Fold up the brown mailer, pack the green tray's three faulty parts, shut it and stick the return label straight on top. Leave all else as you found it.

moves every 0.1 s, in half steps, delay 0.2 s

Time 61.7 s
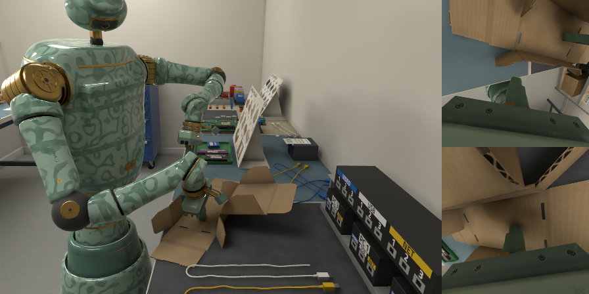C520 R487634455513592536470538413000e415597407 L471618505489595471468469410000e496549589

L546558501
L577528501
L591508487
L587502468
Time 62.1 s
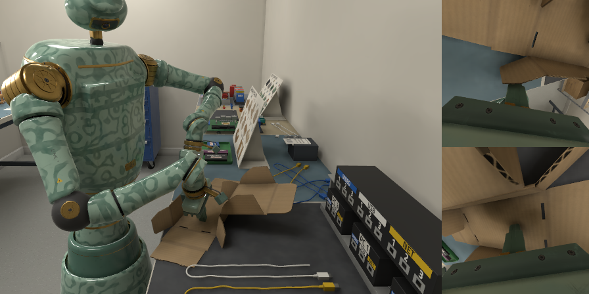C520 R487634455513592536470538413000e415597406 L477633505489595471468469410000e495554589

L562498441e527492442
L529498422499500503500
L485500417504504509500
L456498428505506516500
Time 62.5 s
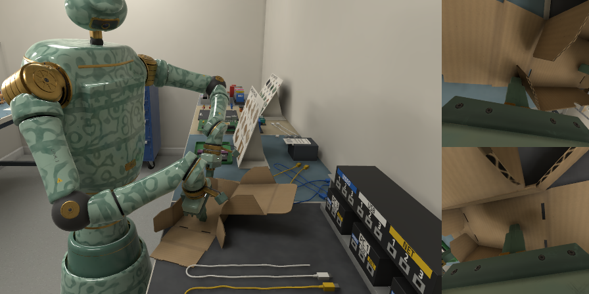C520 R487634455513593536470538413000e415597406 L492633497489595471468469411000e499553578

L460498457503504512500
L483500485502502506500
R497512499498500501500
hold
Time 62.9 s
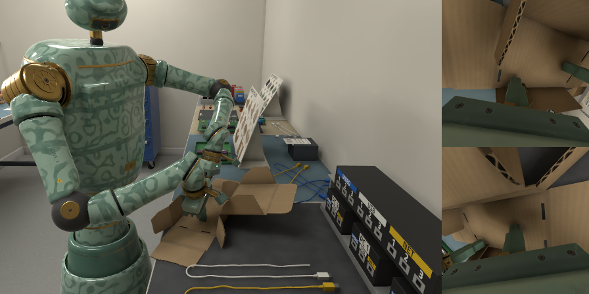C520 R487634455513592536470538413000e415597407 L486633485480595474468469411000e502554567

hold
hold
L527500528
L553500556502500499500
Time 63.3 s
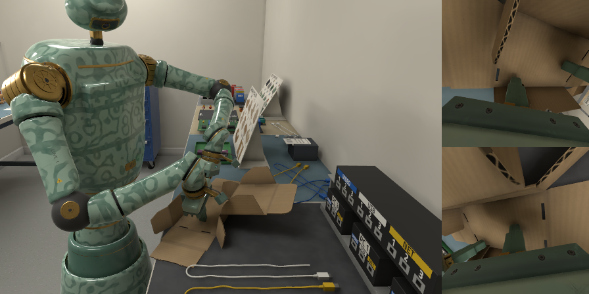C520 R487634455513592536470538413000e415597406 L486633485479594474468469411000e502554567

L557498578504498495500
L548496583508498490500
L552494581515498486500
L558492579519498481500
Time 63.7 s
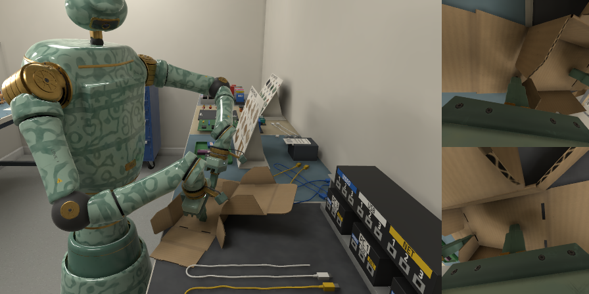C520 R487634455513592536470538413000e415597406 L495633497482595476468471410000e499551579

L556492580521498482500
L552494581522498483500
L546498590520498487500
L537502588518500491500
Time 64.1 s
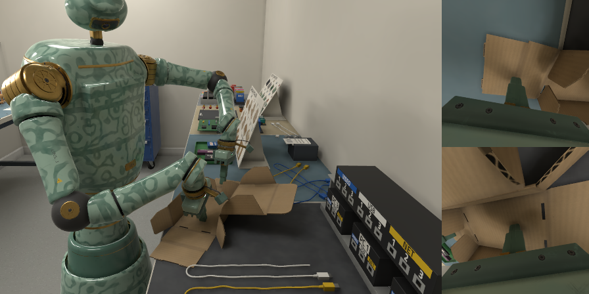C520 R487634455513592536470538413000e415597406 L507631515494599489466487407000e497546587

L521502555513500494500e493484519
L507500519506500498500e501490502
hold
hold
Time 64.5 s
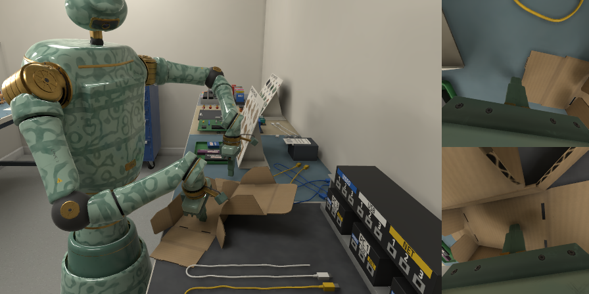C520 R487634455513592536470538413000e415597406 L513631529500600499466500406000e495543592

hold
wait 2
L502500496
hold
hold
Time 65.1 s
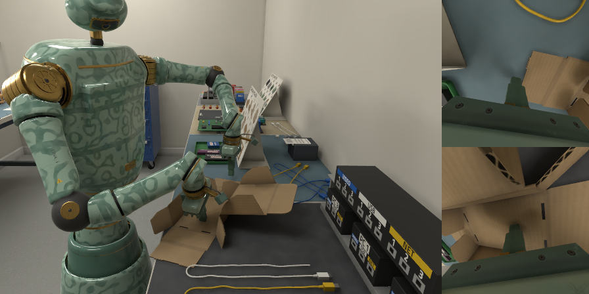C520 R487634455513592536470538413000e415597406 L513631529500600500466500406000e495543592

hold
R497516499 L506512498
R497518499 L511522498500502500500
L509528496
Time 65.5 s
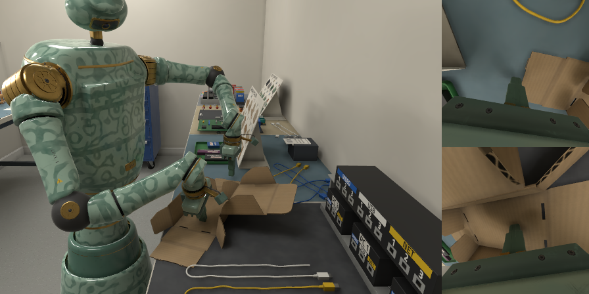C520 R487634455513592536470538413000e415597406 L514632529500600500466500406000e496544591

L502526496
L500516496
L499514498
hold
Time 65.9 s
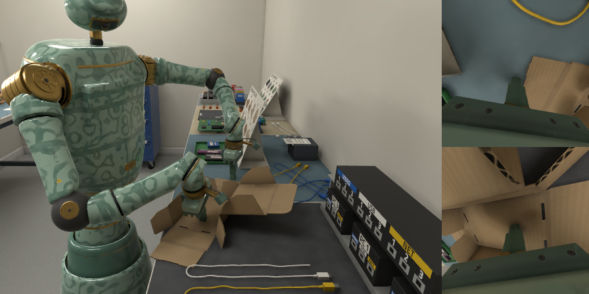C520 R487634455514592536470538413000e415597407 L515635528500600500465500406000e496545590

hold
L495510484
L491504475
L490494473
L495484484496500500500
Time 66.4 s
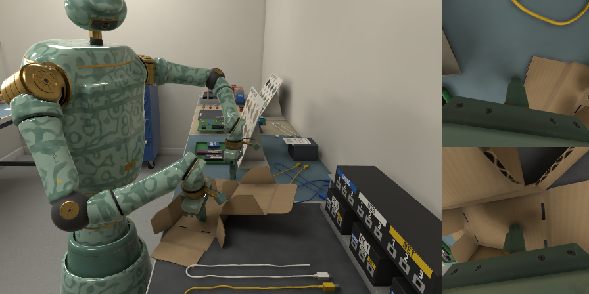C520 R487634455514592536470538413000e415597406 L514635528500600501465501406000e497546588

L495474484483500506500
L494472483469500511500
L491472479462500515500
L491472475462500515500
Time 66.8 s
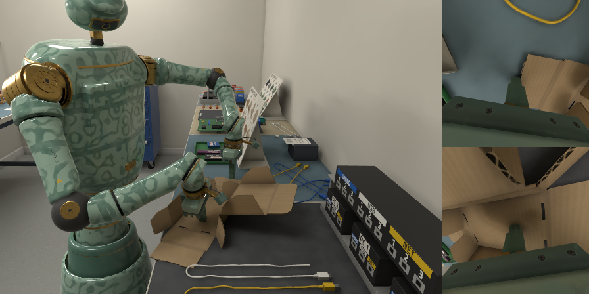C520 R487634454513593535470538413000e415597406 L513632525498600495465494406000e495545592

L489472469469500511500
L488472463475500509500
L484476456483500506500
L483482451486500504500
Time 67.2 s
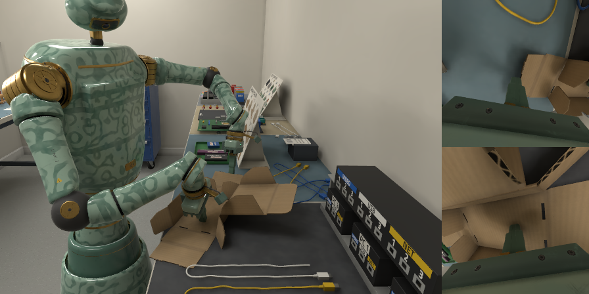C520 R487634454513593535470537412000e415597406 L512626522490595472467470410000e491544599

L482490450489500505500
L485492458489500505500
L486496466487500506500
L489500472483500506500
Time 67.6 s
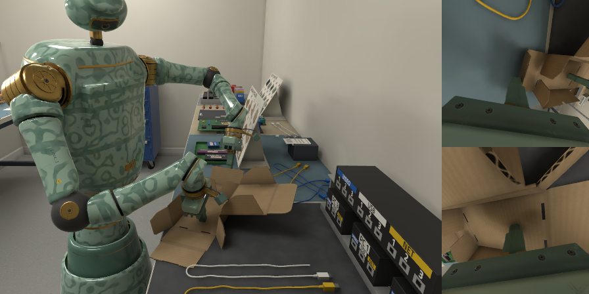C520 R487634454513593535470538413000e415597406 L509622513487592464468461413000e492545596

L495506484479502509500
L501510497479500509500
L501508502486500504500
hold
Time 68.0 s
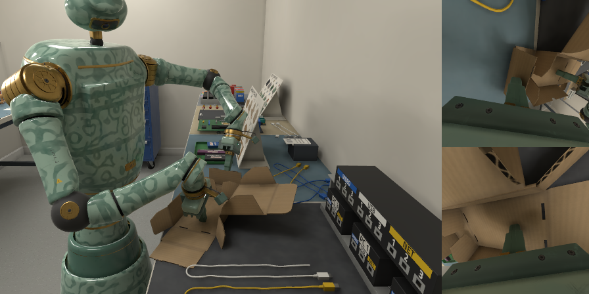C520 R487634454513593535470538413000e415597406 L507623509482586452470449419000e491549598

hold
L502512499485500507514
L501522502472500511528
L504528502465500513500
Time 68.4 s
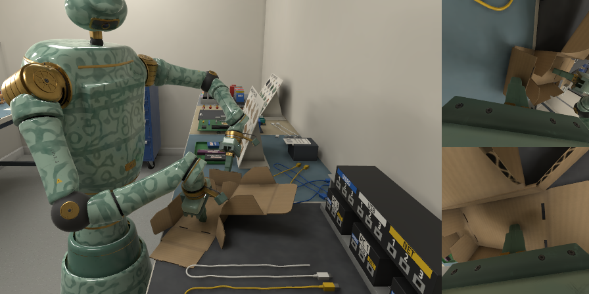C520 R487634454513593535470538413000e415597406 L507623509481583448471444422000e489550599

L502522496465500513522
L493500474469500511500
L485476450475500509507
L478468436484500505500e511506481
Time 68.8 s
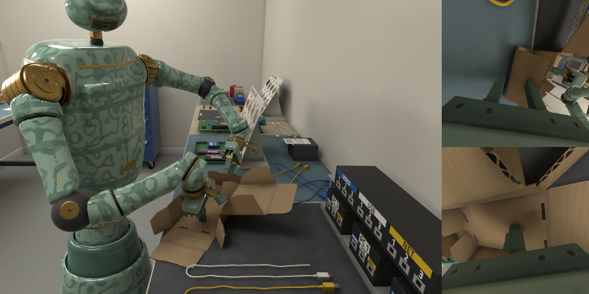C520 R487634454513593535470538412000e415597406 L507628509474566429478425438049e485559601

L476472432
L474478434505500497500
L477484439515498493493
L485494455520494487500
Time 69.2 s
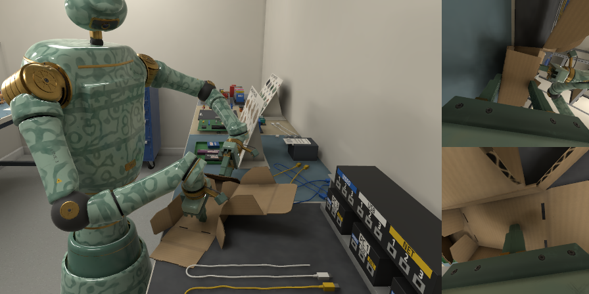C520 R487634454513593535470538412000e415597406 L502622495472558424480419445057e489559596

L493502474520488480500
L500506488522486474497
L500508493522486474500e525456472
L501508494522486474500e519476471
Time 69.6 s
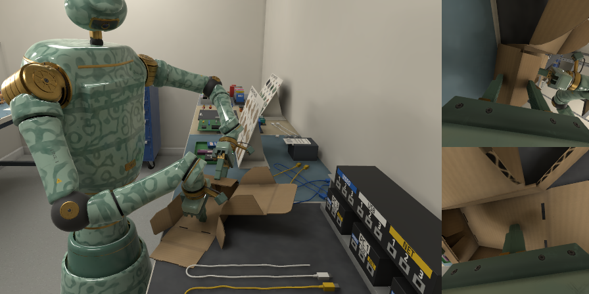C520 R487634454513593535470538413000e415597406 L500621488484571432474430433048e495550590

L503508493522486474490e513498475
L506510494520486473500e509514470
L506508491520486473500
L507512493522488472500
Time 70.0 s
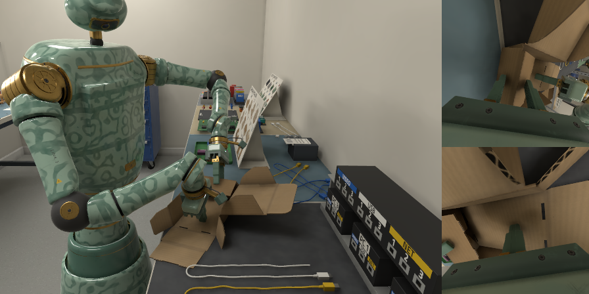C520 R487634454513593535470538412000e415597406 L500622487505582443469448421039e498548584

L508518495521492470500
L509524496521494470497
L511528498521494470500
L511530498523494469500
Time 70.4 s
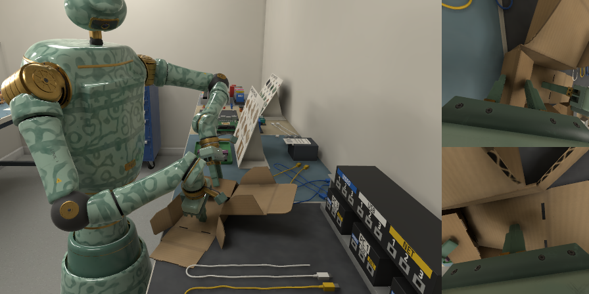C520 R487634454514593535470538412000e415597406 L500622486528586457466467412040e501551576

L512530500524494470500
R499518503 L513534501524494470500
L515538505523494473490
L515534509518496484500
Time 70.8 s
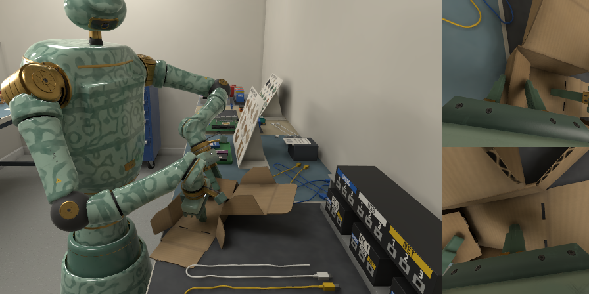C520 R487634454514593535470538412000e415597406 L501624485549582470464487407041e502556564

L517530515514498496490
L519530519512498500490
L520530523510498501490e500498504
L520528523
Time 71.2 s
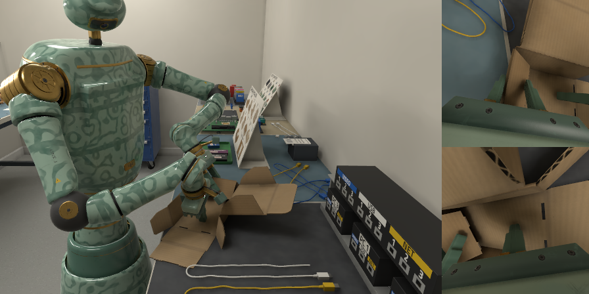C520 R487634454514592536470538413000e415597407 L501624485557578475465496407039e501558561

R498518501
hold
hold
hold
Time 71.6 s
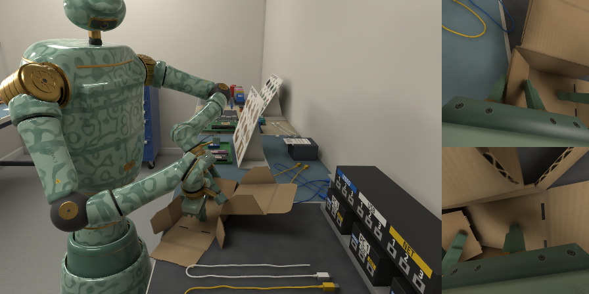C520 R487634455514592536470539413000e415597407 L501624485557578474464496407038e502557561

L517526520
hold
hold
hold
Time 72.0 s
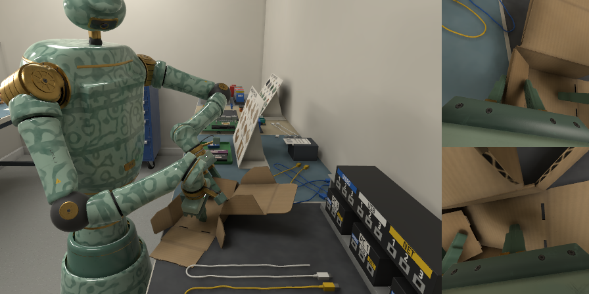C520 R487634455514592536470539413000e415597407 L501624486557578474464496407037e502557561

hold
L516524518510496501490
hold
hold
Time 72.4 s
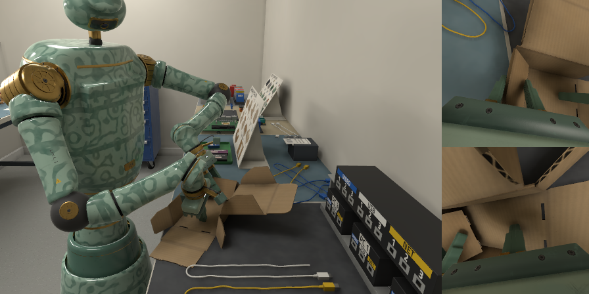C520 R487634455514592536470539413000e415597407 L502625486557578475464496407037e502557561

L516522518507496500500
hold
hold
hold
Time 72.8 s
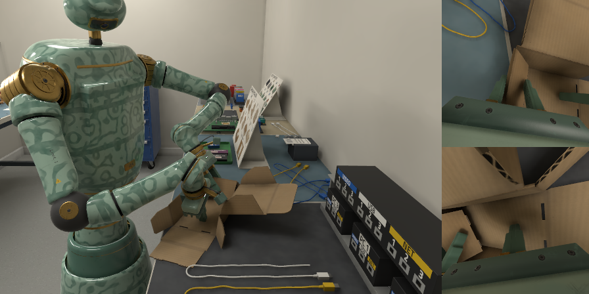C520 R487634455514592536470539413000e415597407 L502625486557578475464497407035e502557561

hold
L514522517507496500490
hold
hold
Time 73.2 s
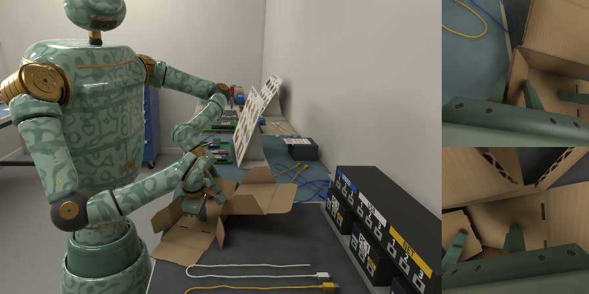C520 R487634455514592536470539413000e415597407 L502625486557578475464497407035e502557562

hold
hold
hold
hold
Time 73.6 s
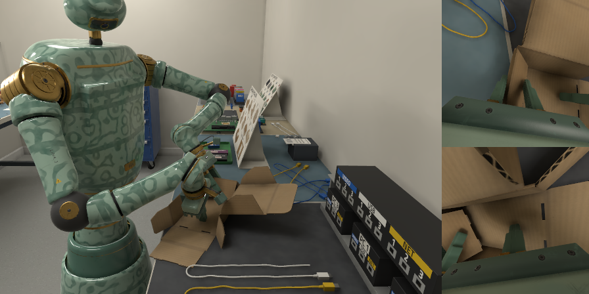C520 R487634455514592536470539413000e415597407 L502625486558578475464497407033e502557562

L514520515508496502490
hold
hold
hold
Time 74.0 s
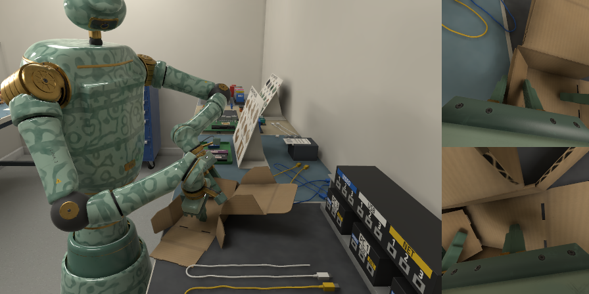C520 R487634455514592536470539413000e415597407 L502625486558578476464497407032e502557561

hold
hold
hold
hold
